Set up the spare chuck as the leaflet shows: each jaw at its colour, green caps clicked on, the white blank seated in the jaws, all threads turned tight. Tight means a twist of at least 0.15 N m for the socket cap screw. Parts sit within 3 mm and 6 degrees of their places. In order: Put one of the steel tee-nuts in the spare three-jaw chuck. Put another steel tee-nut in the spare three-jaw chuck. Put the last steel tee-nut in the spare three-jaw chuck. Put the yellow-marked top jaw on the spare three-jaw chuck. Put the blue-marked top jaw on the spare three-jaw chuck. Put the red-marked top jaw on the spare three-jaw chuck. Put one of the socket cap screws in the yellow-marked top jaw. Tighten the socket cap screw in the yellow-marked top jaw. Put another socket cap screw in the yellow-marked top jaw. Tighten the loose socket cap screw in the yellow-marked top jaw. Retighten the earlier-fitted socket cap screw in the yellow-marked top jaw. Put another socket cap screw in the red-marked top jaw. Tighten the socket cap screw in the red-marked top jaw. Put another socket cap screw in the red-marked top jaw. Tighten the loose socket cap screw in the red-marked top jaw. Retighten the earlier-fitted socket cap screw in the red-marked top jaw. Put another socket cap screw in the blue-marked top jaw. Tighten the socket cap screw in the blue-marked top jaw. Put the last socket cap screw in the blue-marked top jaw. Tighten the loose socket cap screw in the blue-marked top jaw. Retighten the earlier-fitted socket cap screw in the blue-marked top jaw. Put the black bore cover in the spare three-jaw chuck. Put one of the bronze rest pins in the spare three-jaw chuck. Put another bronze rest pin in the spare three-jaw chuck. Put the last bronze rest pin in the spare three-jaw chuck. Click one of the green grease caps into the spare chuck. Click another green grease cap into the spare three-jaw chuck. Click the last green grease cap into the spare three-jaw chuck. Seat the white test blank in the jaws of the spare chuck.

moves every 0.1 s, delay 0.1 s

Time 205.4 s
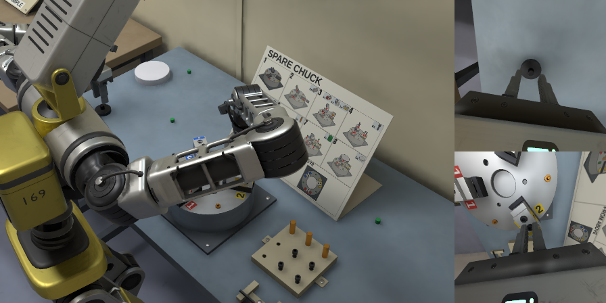C542 R510724479500600500564500577010e520643412 L401745582499600500569500428034e335674556

hold
R501499500500476499510
R502499500500453499509
R501499500500445500500
R501500500500445500500
R500500499499445500500e501503500
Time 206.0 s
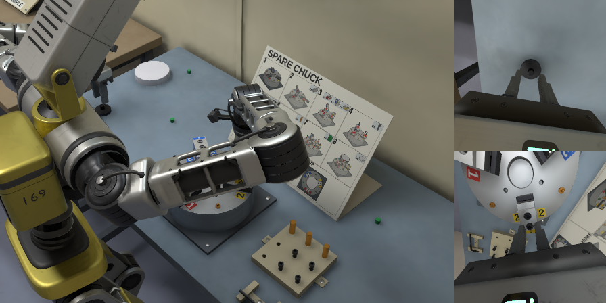C542 R511723479500600501513499599019e521645411 L401745582499600500569500428034e336674556

R499500499500444500500
R499500499500444500500
R499501498500445500500
R500500498500445500500
R501500497500444499500e501504496
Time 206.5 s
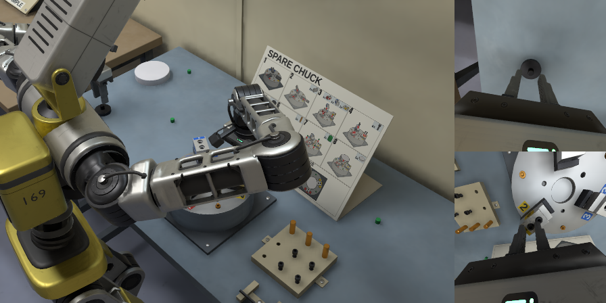C542 R510723478500600500421500561019e522649409 L401745582499600500569500428034e335674556

R502500498500444499500
R502500499500445500500
R503500500500445500500
R503500500499444500500e501504500
R502500502499444500500
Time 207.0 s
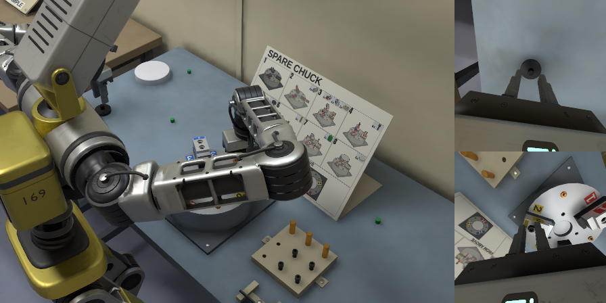C542 R511723477500600501407501462019e523652407 L401746582499600500569500428034e336674556

R502500503500444500500
R502502502500445500500e501504500
R501504502500445500500
R500503503500444500500
R500501503500448500500e500501504
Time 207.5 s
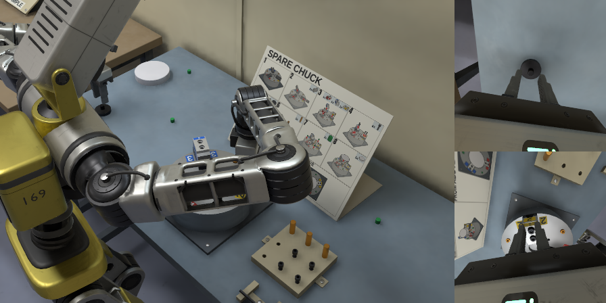C542 R512724478500600500486500401019e523655408 L400746582499600500569500428034e336674556

R500500502500468500500
R500500501500492500481
R500500499500522500500
R500500497500545500500
R499500497500554500500
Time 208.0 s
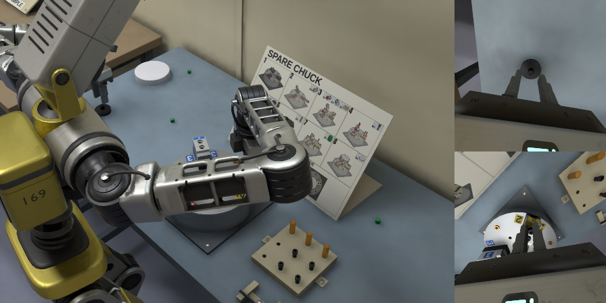C542 R512724479500600500522500402011e523655409 L401745582499600500569500428034e335674556

R499500497500555500500
R498500498500556500500e499494499
R498500499500556500500
R497500500501556500500
R497500500501552500500
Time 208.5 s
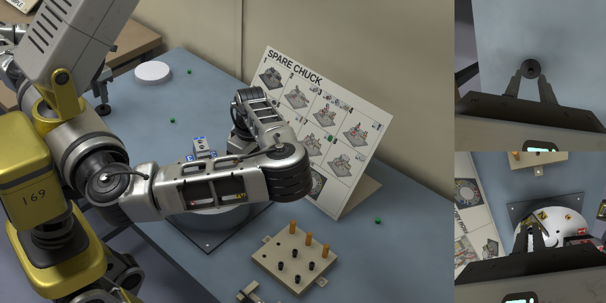C542 R512724477500600500427500432010e523653408 L401745582500600500569500428034e336674556

R499500501501533500500e499496500
R500500502
hold
hold
R502500503501475500510
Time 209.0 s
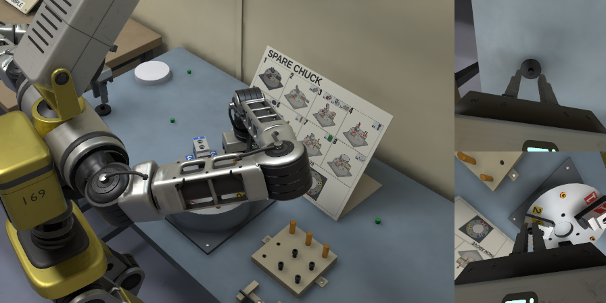C542 R511724476500600500403500475010e523652408 L400745582500600500569500428034e336674556

R503500504501451500509
R503500503500442500500e501504501
R502500502500441500500
R501500503500441499500
R501501503500442499500e500502503
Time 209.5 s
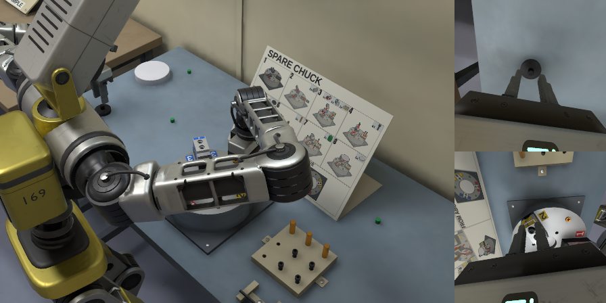C542 R512724478500600500450500413019e523654408 L400745582500600500569500428034e336674556

R501500503500442500500
R500499503499442500500
R499500503499442500500
R499500503500449500481
R500500500500490500500e500498500
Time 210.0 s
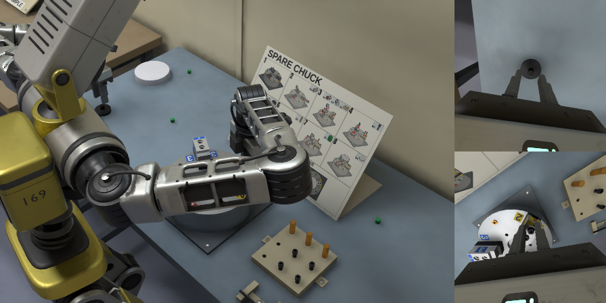C542 R512724479500600500554500416019e524656409 L400745582499600500569500428034e335675556

R501500498500534500500
R501500496500555500500
R500500496500559500500
R499500497500559500500e499495497
R498500497501558500500
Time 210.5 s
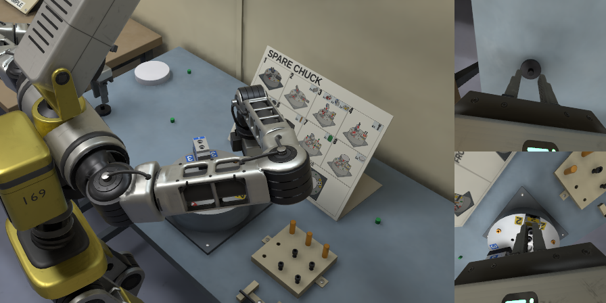C542 R513724479501600500508500400010e524656409 L401746582499600500569500428034e336674556

R498500498501558500500e499495497
R497500499501558501500
R497500500501558500500e499495500
R497500500501554500500
R498500502501534500500
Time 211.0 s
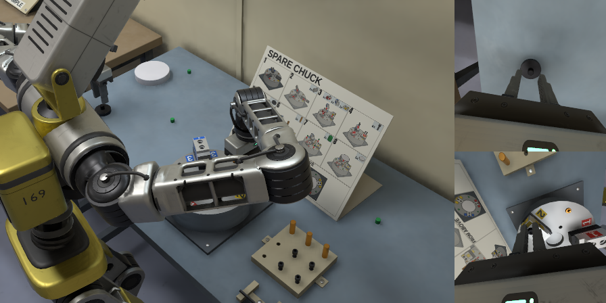C542 R511724476501600500410500456010e523653407 L401745582500600500569500428034e336674556

R500500502501513500500
hold
hold
R502500503501475500510e499498502
R503500504500450500509
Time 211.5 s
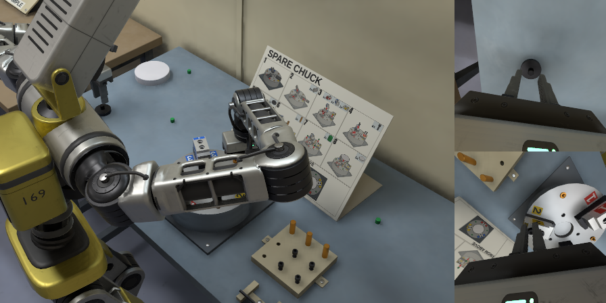C542 R511724476500600500403500476010e523653407 L400745582500600500569500428034e336674556

R503500503500442500500
R502500503500442500500
R502500503500441500500
R501500503500441500500e501503501
R500500503500442500500
